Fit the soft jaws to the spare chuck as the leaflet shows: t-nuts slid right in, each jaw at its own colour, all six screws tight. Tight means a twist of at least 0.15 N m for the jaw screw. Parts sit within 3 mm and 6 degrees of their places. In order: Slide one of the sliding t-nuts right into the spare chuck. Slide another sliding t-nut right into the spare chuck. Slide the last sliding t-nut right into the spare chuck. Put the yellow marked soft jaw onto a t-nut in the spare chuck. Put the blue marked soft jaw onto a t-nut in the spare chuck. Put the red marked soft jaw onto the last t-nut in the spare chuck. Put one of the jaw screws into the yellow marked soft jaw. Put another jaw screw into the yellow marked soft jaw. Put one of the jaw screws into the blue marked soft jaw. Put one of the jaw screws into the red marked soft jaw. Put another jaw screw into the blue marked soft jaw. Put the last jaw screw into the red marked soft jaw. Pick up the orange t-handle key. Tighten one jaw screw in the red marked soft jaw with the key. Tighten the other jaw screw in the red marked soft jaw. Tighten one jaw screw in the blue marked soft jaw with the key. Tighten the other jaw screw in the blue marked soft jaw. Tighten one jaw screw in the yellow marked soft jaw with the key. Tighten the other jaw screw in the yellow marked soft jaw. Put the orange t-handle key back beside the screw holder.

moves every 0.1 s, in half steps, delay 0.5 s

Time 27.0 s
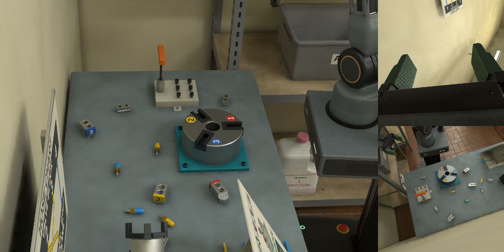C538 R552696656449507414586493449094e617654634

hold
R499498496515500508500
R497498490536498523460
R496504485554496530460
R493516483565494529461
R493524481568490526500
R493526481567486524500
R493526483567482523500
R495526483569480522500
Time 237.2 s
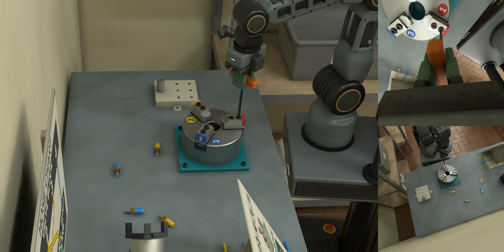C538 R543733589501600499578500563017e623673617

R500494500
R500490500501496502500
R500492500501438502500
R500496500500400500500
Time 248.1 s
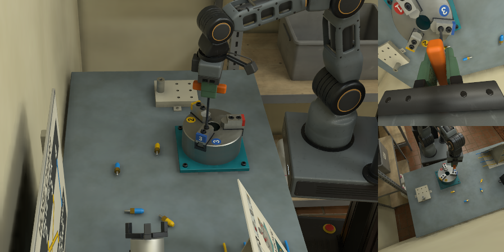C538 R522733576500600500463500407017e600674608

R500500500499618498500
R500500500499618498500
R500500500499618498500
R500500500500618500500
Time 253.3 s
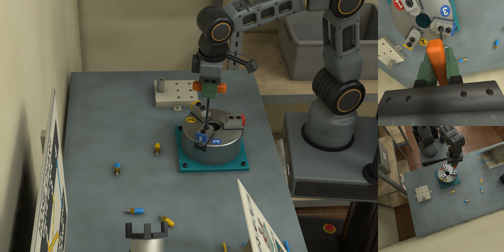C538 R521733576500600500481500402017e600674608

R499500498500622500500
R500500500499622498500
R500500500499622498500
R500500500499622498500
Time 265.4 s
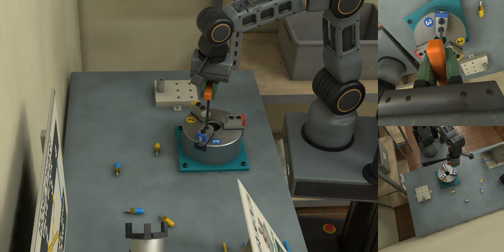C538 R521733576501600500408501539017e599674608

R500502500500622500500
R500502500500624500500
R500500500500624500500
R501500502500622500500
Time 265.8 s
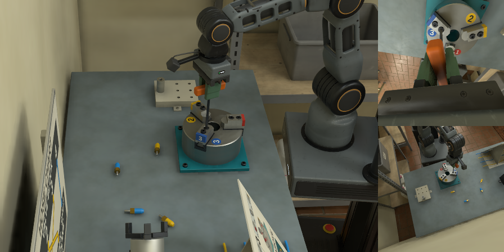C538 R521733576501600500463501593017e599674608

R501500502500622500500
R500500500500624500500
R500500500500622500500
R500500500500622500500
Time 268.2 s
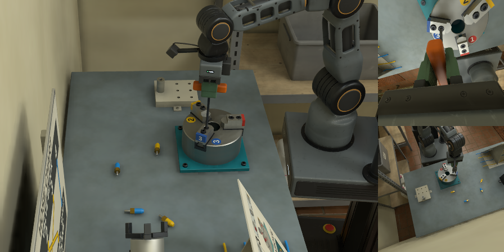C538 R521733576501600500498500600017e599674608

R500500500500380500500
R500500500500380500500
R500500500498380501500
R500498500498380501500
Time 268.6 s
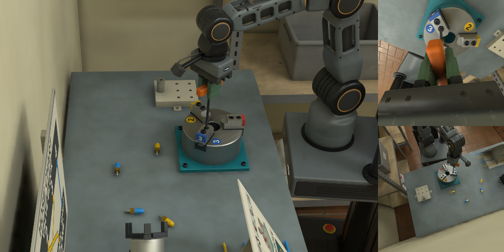C538 R521733576501600500415501553017e599674608

R501498502501380502500
R501500502501380502500
R502502499500380500500
R500502500500388500500
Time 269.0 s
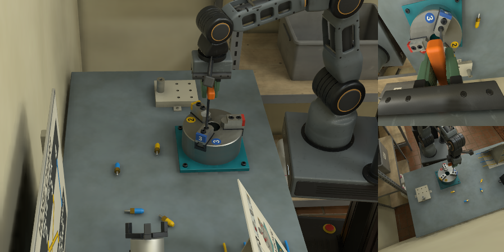C538 R521733576501600500402501479017e599674608

R500504500500428500500
R500506500500480500500
R500504500500544500500
R500502500500592500500
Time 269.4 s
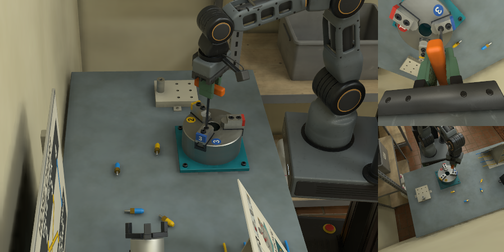C538 R521733576501600500463500407017e599674608

R500500500500614500500
R500500500500616500500
R500500500500618500500
R500500500500618500500
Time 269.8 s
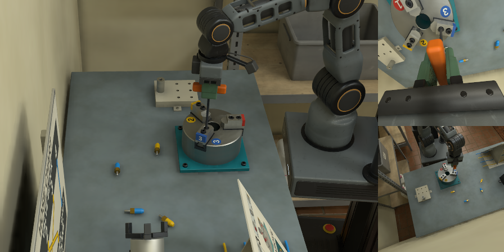C538 R521734576501600500481500402017e599674608

R500500500499618498500
R500500500499618498500
R500500500500618500500
R500500500500618500500
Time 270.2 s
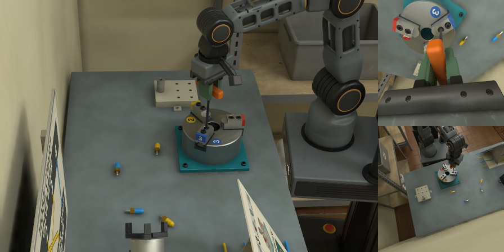C538 R521734576501600500420500440017e599674608

R500500500499618498500
R500500500499618498500
R500500500500620500500
R500500500500618500500
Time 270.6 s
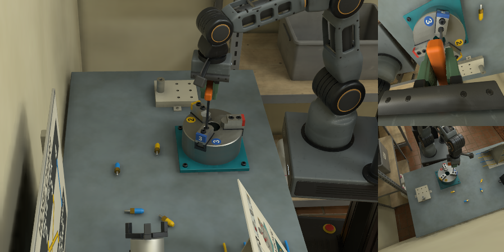C538 R521734576501600500402501522017e599674608

R500500500500618500500
R500500500499618498500
R500500500498620501500
R500500500498620501500
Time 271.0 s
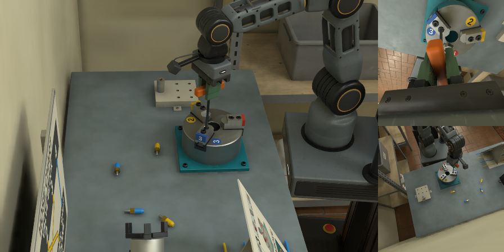C538 R521734576501600500453501589017e599674608

R500500500500618500500
R500500500499618498500
R500500500500620500500
R500500500498614501500
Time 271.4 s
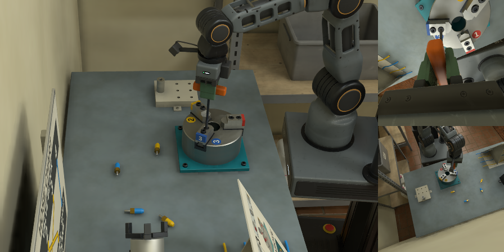C538 R521734576501600500537500593017e599674608

R500500500500588500500
R500500500500558500500
R500500500500544500500
R500500500498542501500
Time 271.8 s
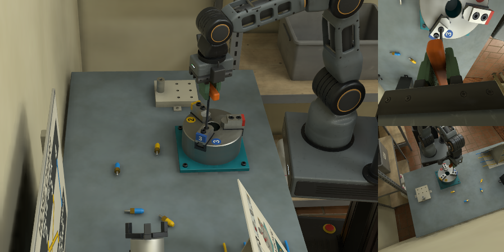C538 R521734576501600499595499532017e599674608

R500500500500496500500
R500500500500480500500
hold
hold
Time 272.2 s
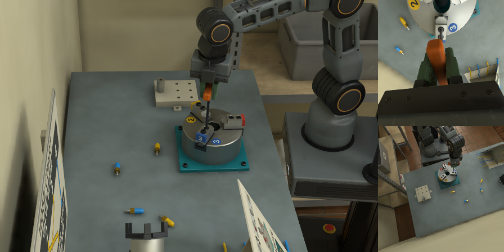C538 R521734576501600500596499473017e599674608

hold
R500492500
R500484500500492500500
R500478500500452500500
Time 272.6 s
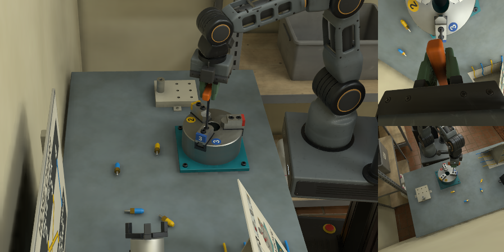C538 R521734576501600499597499474017e599674608

R500476500502410499500
R499484498500388500500
R499494498500384500500
R497500499500384500500
R499500498500382500500
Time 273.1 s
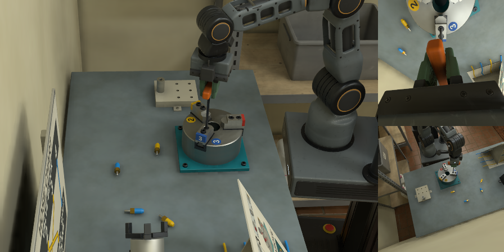C538 R521732576501600499597499476017e599674608

R499500496500382500500
R499498496500382500500
R496500495500384500500
R496500495500384500500
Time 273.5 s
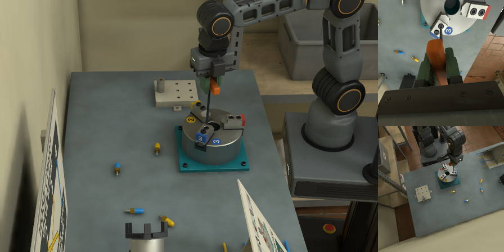C538 R521729576501600500588500548017e599674608

R498500494500382500500
R498500494502382499500
R498500494502382499500
R496500495500382500500
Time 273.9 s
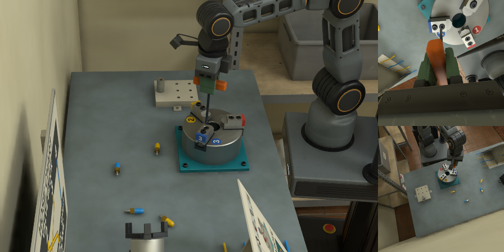C538 R521729575501600500511500599017e599674608

R498500494500384500500
R498500494500384500500
R498502494500382500500
R497504497500382500500
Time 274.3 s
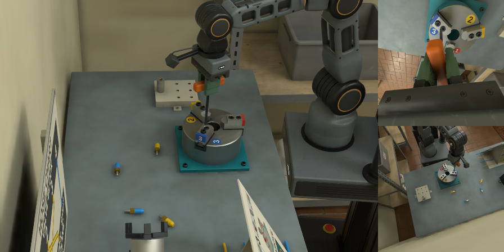C538 R520729574501600500432500573017e598675607

R497504497500384500500
R499504496500384500500
R499502496500382500500
R499502498500382500500
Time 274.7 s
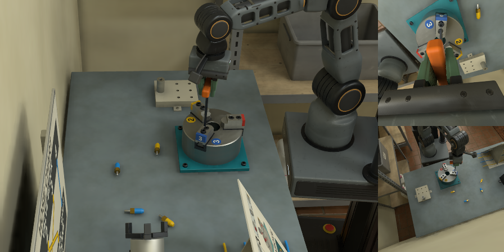C538 R520729572501600500400501497017e597675607

R499502498500382500500
R500502500500392500500
R500500500500432500500
R500500500500474500500
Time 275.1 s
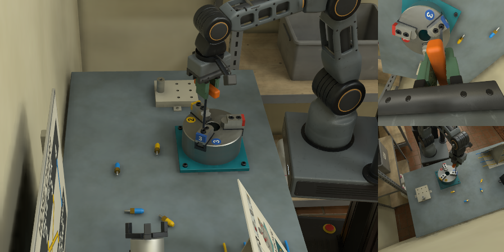C538 R519730572500600500429500429017e597675607

hold
hold
R500506500499500498500
R500512500499506498500
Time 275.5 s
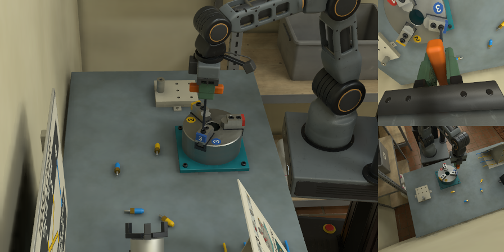C538 R519731571500600500512500401017e597675606

R500510500500546500500
R500504500500590500500
R500500500500612500500
R500500500500618500500
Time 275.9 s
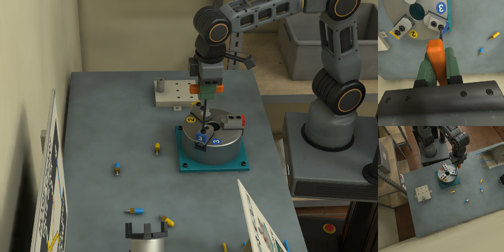C538 R519731571500600500517500401017e597675606

R500500500500618500500
R500500500500618500500
R500500500500616500500
R500500500500616500500
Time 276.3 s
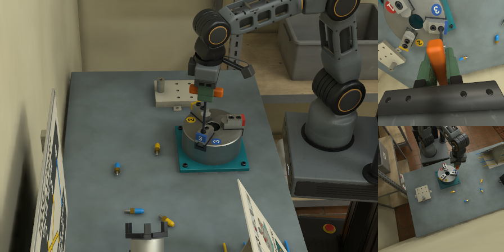C538 R519732571501600500464500407017e596675606

R500500500500616500500
R500500500499618498500
R500500500499618498500
R500500500499618498500
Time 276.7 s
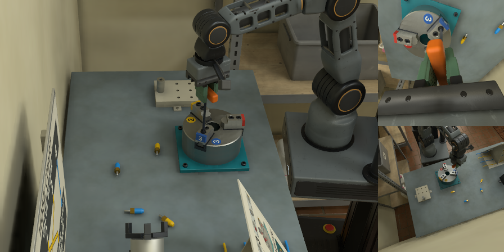C538 R519732571501600500406501467017e596675606

R500500500500618500500
R500500500500616500500
R500500500500616500500
R500500500499618498500
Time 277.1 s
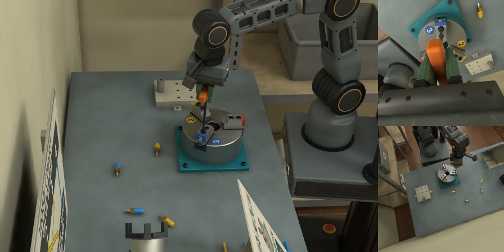C538 R519732571501600500413501549017e596675606

R500500500499618498500
R500500500500618500500
R500500500500616500500
R501500502500616500500
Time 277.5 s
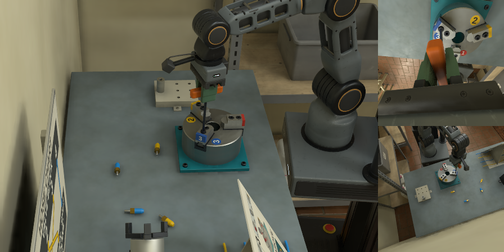C538 R519733571501600500480500598017e596675606

R501500502500616500500
R500500500500618500500
R500500500500618500500
R500500500500616500500
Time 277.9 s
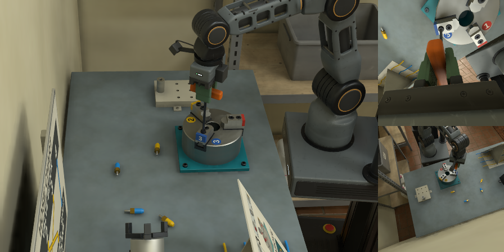C538 R519733571501600500553500585017e596675606

R502498499500616500500
R500498500500608500500
R500494500500558500500
R500490500500496500500
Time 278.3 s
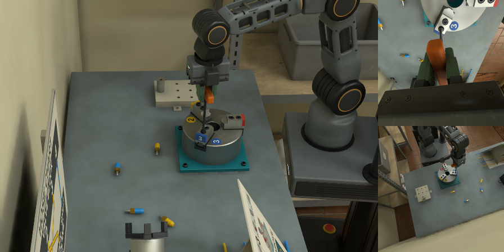C538 R519733571501600499599499516017e596675606

R500490500500436500500
R500496500500398500500
R500500500500384500500
R500500500500382500500
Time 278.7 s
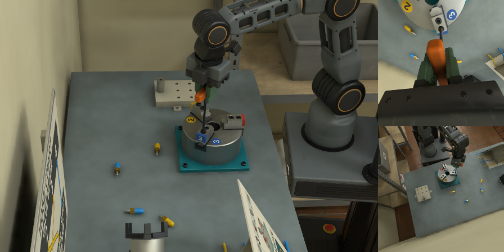C538 R519733571501600500581499441017e596675606

R500500500500382500500
R500500500500380500500
R500500500500380500500
R500500500499380498500
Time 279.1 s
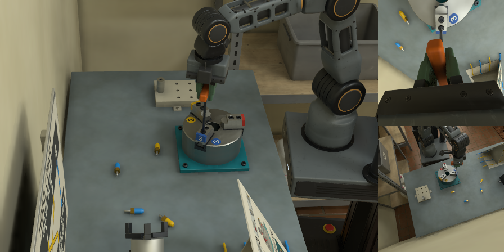C538 R519731571501600500599499489017e596675606

R500500500499380498500
R500500500500380500500
R500500500500380500500
R500500500500382500500
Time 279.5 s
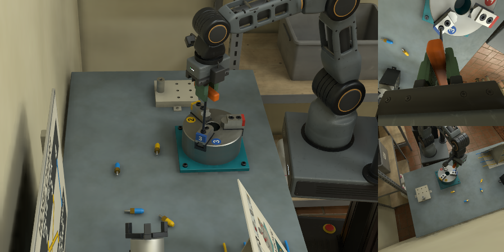C538 R519731571501600500565500576017e596675606

R500500500500382500500
R500498500500380500500
R500498500500378500500
R500500500499380498500
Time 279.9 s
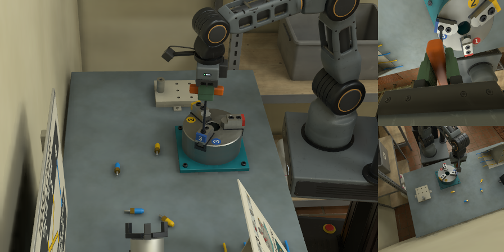C538 R519732571501600500483500598017e596675606

R502500499499380498500
R500500500500380500500
R500500500498380501500
R501500502498380501500
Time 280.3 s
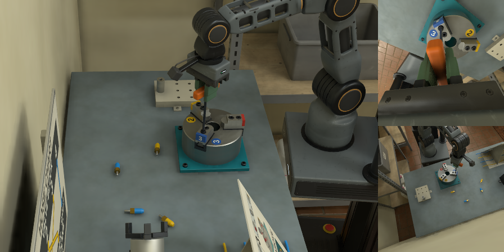C538 R519731571501600500419501559017e596675606

R501498502500380500500
R500498500500380500500
R500500500500380500500
R500504500500388500500
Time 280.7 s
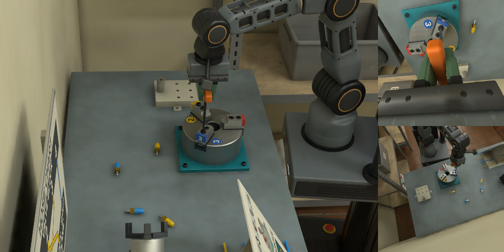C538 R519732571501600500403501476017e596675606

R500506500500428500500
R500506500500480500500
R501504502500546500500
R501500502500594500500
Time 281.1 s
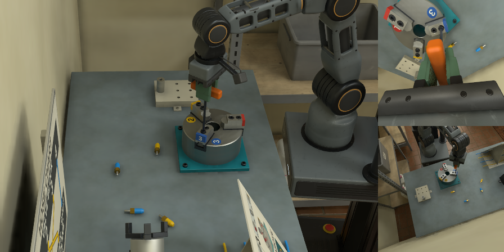C538 R519731571501600500457501410017e596675606

R500500500500618500500
R500500500502622499500
R500500500502622499500
R500500500500622500500
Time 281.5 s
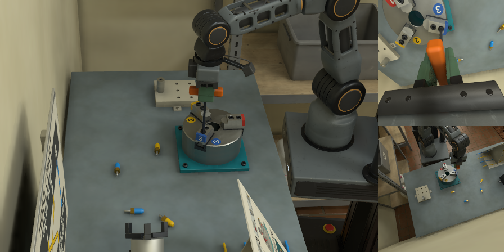C538 R519733571501600500484500401017e596675606

R500500500500622500500
R500500500502622499500
R500500500502622499500
R501500502500622500500
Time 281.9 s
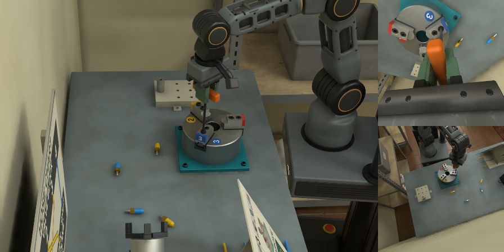C538 R519733571501600500420501440017e596675606

R501500502500622500500
R500500500500624500500
R500500500502624499500
R500500500500624500500
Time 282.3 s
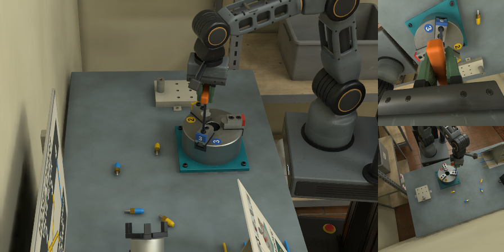C538 R519733571501600500403501524017e596675606

R501500502500622500500
R501500502500622500500
R500500500500622500500
R500500500500622500500
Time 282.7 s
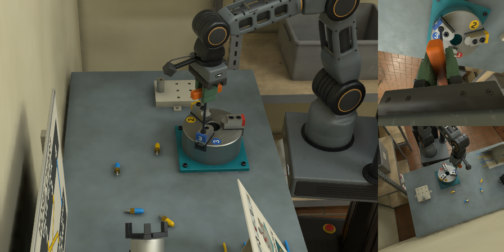C538 R519733571501600500470500595017e596675606

R500500500500622500500
R501500502500622500500
R501500502500624500500
R500500500500624500500
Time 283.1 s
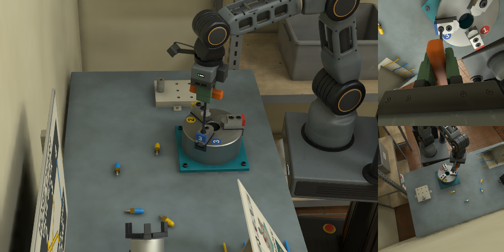C538 R519733571501600500555500583017e596675606

R500500500502622499500
R500500500502614499500
R500500500500572500500
R501500502500528500500
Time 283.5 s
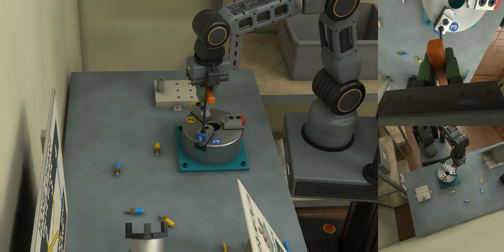C538 R519733571501600499600499508017e596675606

hold
hold
R500494500500486500500
R500490500500468500500
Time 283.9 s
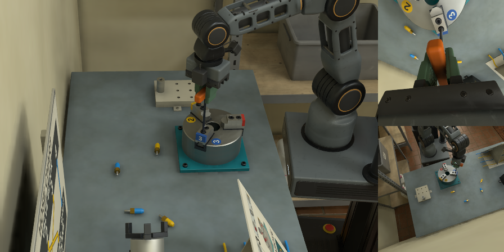C538 R519733571501600500580499441017e596675606

R500490500500432500500
R500496500500400500500
R500500500500384500500
R500500500500380500500
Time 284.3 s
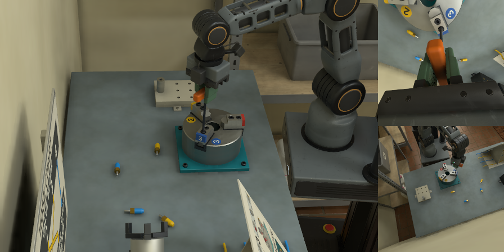C538 R519733571501600500579499439017e596675606

R500500500500380500500
R500500500500380500500
R500500500499380498500
R500500500499382498500
